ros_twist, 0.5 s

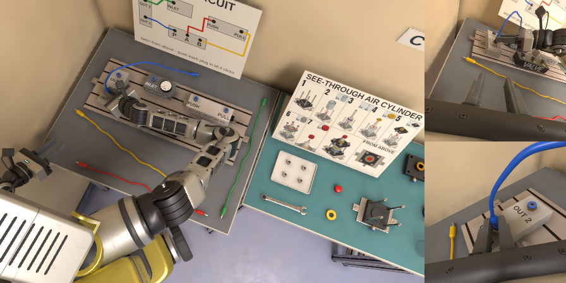R 547 -195 74, 83 29 -49, 33 -94 1, 12. L 422 30 110, 43 -83 -35, -83 -52 21, 33. Base. Camera -64 -217 1182, 24 -19 -95, -46 -89 6

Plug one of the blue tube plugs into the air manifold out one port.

right_twist: {linear: {x: 0.004, y: 0.001, z: 0.036}, angular: {x: 0.00, y: 0.00, z: 0.00}}
right_gripper: {position: 0.000}
left_twist: {linear: {x: 0.000, y: 0.000, z: 0.000}, angular: {x: 0.00, y: 0.00, z: 0.00}}
left_gripper: {position: 0.033}
cmd_vel: {linear: {x: 0.000, y: 0.000}, angular: {z: 0.000}}
